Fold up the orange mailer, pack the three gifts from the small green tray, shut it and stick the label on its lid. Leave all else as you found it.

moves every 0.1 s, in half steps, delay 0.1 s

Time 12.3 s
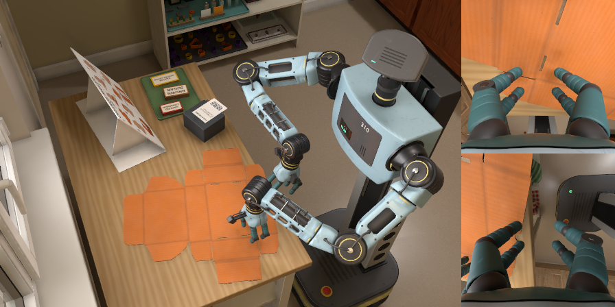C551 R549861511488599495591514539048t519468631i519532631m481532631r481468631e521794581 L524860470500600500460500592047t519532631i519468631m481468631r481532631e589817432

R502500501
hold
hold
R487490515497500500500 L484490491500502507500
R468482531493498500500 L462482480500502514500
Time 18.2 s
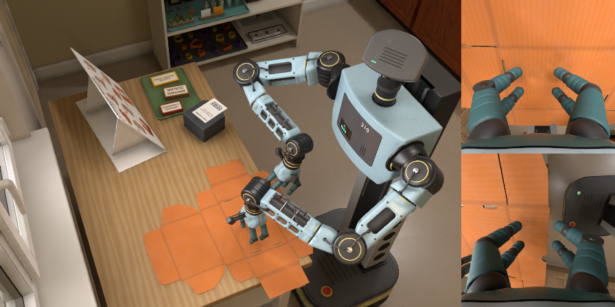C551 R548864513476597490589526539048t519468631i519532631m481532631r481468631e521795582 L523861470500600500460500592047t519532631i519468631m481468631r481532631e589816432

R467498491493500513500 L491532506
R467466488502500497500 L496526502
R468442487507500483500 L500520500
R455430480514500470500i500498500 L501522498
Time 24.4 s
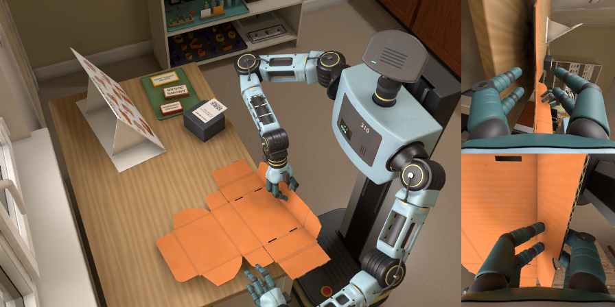C551 R548852499516595472587500549000t519503626i519517628m481517629r481504626e522791588 L523847422452523585487403519047t518531631i519468631m481469631r481532631e612824419

L471514561t500495500i500505500m500505500r500495500
L466516572502502501500t500495500m500505500r500495500
L464518575t500495500i500504500m500505500r500495500
L465518573t500495500i500504500m500505500r500495500
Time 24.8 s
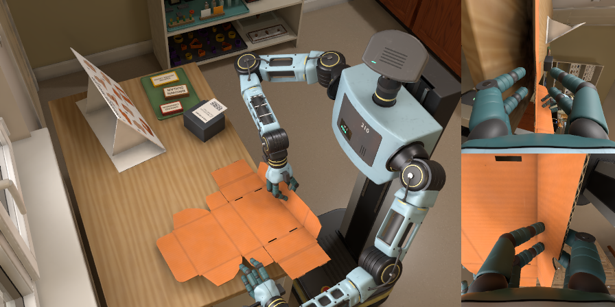C551 R548852499516595472587500549000t519503626i519517628m481517629r481504626e522791588 L519850431453523585487403519034t518524631i519474631m481475631r481526631e610826423

L465516569t500495500i500504500m500505500r500495500
L473512555t500495500i500504500m500505500r500495500
L482508539500500500500t500495500i500504500m500505500r500495500
L491504523t500495500i500504500m500505500r500495500
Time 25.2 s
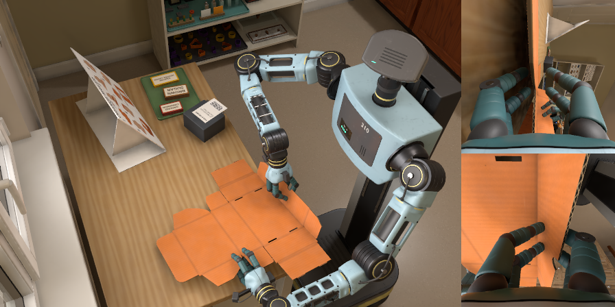C551 R548852499516595472587500549000t519503626i519516628m481517629r481504626e522791588 L513853442453522585488403519024t518518631i519478631m481481631r481520631e607828428

Lt500495500i500504500m500505500r500495500
Lt500495500i500504500m500505500r500495500
Rt500511494 Lt500495500i500504500m500505500r500495500
R501500498 L502496501499500504500t500495500i500504500m500505500r500495500
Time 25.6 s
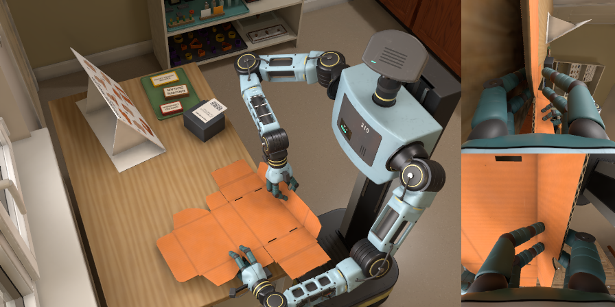C551 R548852499516595472587500549000t519503626i519516628m481517629r481504626e522791588 L511853444453522586487403519013t518512631i519483631m481486631r481514631e606828429

R500500497 L500494500497502508500t500495500i500499500m500505500r500495500
R499502492500500500500 L500486497491506523500t500495500m500505500r500495500
R496504485503502502500 L497478493483510537500m500501500r500495500
R492506477506502502500 L495470489476512554500t500499499i500501500m500502499r500499499
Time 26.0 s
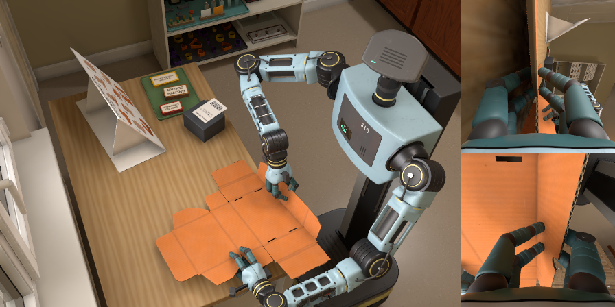C551 R548852498516595472587500549000t519503627i519517628m481517628r481504626e522792587 L511853444453522586492402520006t518506631i519484631m481491632r481508631e606828429

R490508473508500503500 L497466488472514566500t500492496i500514495m500515493r500488494
R489510470509500504500e491496451 L501468488470514572500t500485490i500526487m500527484r500476485
R489512470510500507500 L505472489471514575500t500481488i500533481m500532478r500469479
R489514467513502509500 L511478488472512576500i500531482r500469478
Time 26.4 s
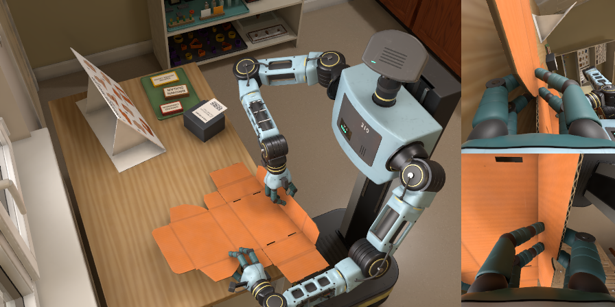C551 R547854494514596477587499549000t519503627i519517628m481517628r481504626e520792581 L510848442453519586525409534000t518501629i519487630m481493631r481507631e605827428

R489514467515502510500 L515482489471512578500t500485490
R491514469516502509500 L521488491473510579500
R491514471516500509500 L529494494473510579500t500485491
R493516475516500509500 L536502498473508579500
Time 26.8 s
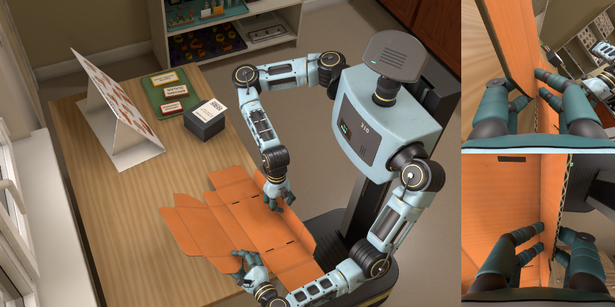C551 R545856489509598485588499548000t519503627i519516628m481517628r481504626e520791571 L512844440452512587561434544000t518500628i519487630m481494630r481507630e605828429

R496514478516500512500 L539506501472508576500
R497512483515502510500 L540512506471508568500
R499510487513502509500 L540514509469508557500e532514501
R500508493510500507500 L540516514467506543500
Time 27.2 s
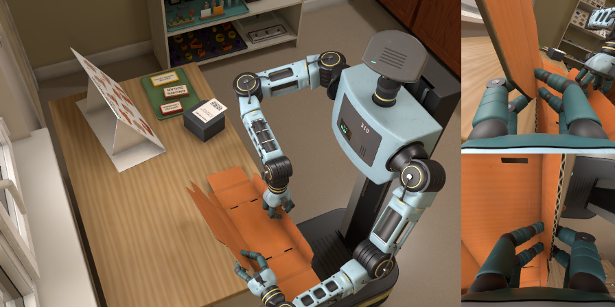C551 R544859486504600494588499548000t519503627i519516628m481517628r481504626e520792561 L517845439452505587583472548000t518500628i519487630m481494630r481507630e609831430

R501506496508500506500t500512492i500476488r500520485 L537518514466506530500
R501504498 L531516515469504519500
R502502501505500503500 L525514513473504513500
hold
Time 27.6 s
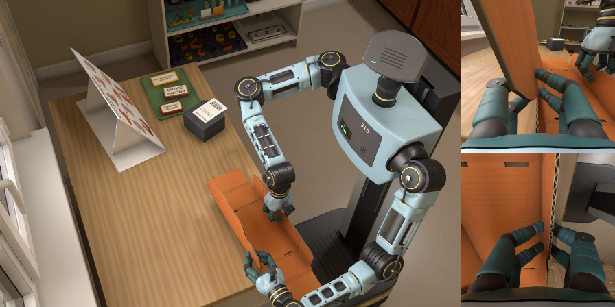C551 R544861484501600499588500547000t519503627i519516628m481516628r481504626e521792557 L523848441452510587588499548000t518500628i519488629m481493631r481506630e616833430

hold
Lt500486492m500532477
hold
L502506504495502497500
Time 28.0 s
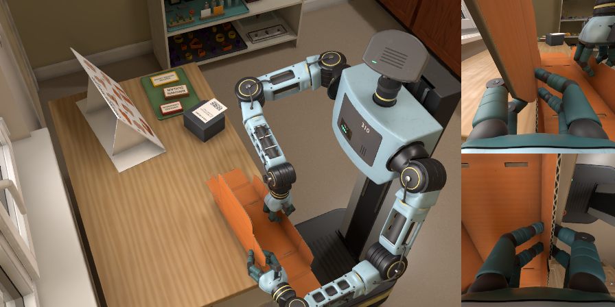C551 R544861485501600499588500547000t519503627i519516628m481516628r481504626e521792557 L525848441452513587588505548000t519500628i519488629m481493631r481506630e618834430

hold
Rt500506496i500487495m500489496r500511493
Rt500501500i500501500m500501500r500501500 L504508505
Rt500498500i500502500m500502500r500498500 L505510506
Rt500496500i500503500m500503500r500496500 L510512507
R505482503t500485501i500506500m500506501r500486502 L510514507
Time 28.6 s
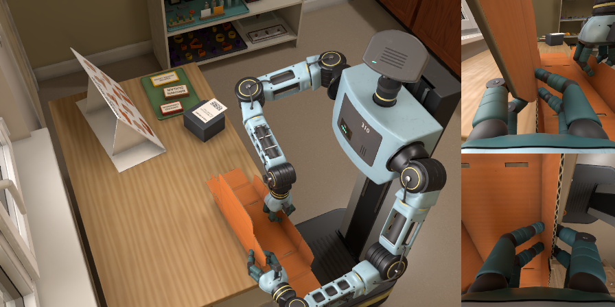C551 R544861485500600500588500548001t519502628i519519629m481519628r481503627e521792557 L525848442452513587588506547000t519500628i519488629m481493631r481506630e618834430

R511448508t500484502i500508501m500508502r500483503 L510514507
R516418519499506494500t500487502i500507501m500509502r500486503 L508516506t499485490m500531478r500471479
R513400534495518487500t500493502i500504501m500505501r500491502
R499408553491536471500i500502501m500502501r500495502
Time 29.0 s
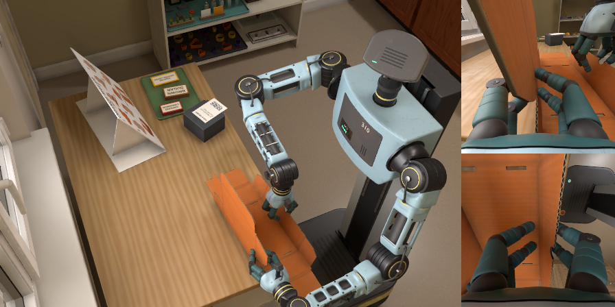C551 R545855486500600500588500547024t519486629i519526630m481527630r481488629e520789557 L526848442452513587588506547000t519500628i519488629m481492631r481505630e619834431

R480430572487556456500m500497501e493492630
R467452587485572445500i500497501m500494501e507504662
R460464597483580438500i500494500m500492500
R459472601481582437500i500491500m500491500
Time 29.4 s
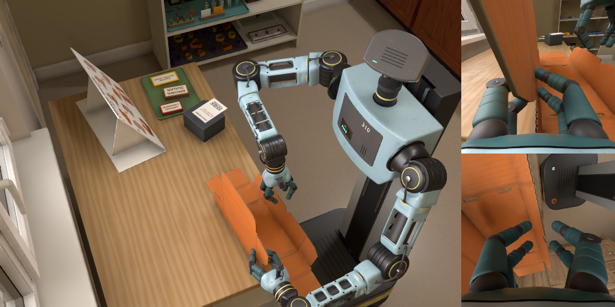C551 R544842495519598491596484524028t519483631i519528631m481526631r481483631e519787575 L526848442452513587588507547000t519500627i519488629m481492631r481505630e619834431

R462478601481584437500i500491500
R469494601481584437500i500494500
R481516602482584436500
R494536604482582436500
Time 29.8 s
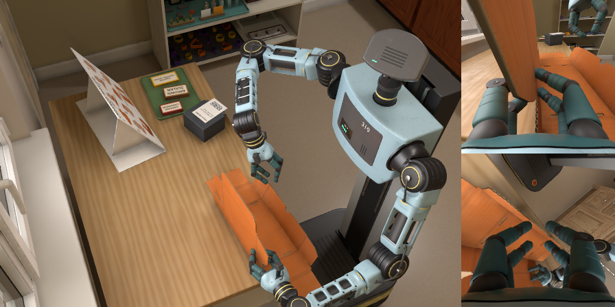C551 R538838511541585467586452484019t519483631i519518631m481518631r481483631e528789604 L526848442452513587588507547000t519500627i519488629m481492631r481505630e619834431

R500550606481582437500
R505552600483578441500
R506548588486570448500
R504536567491552461500
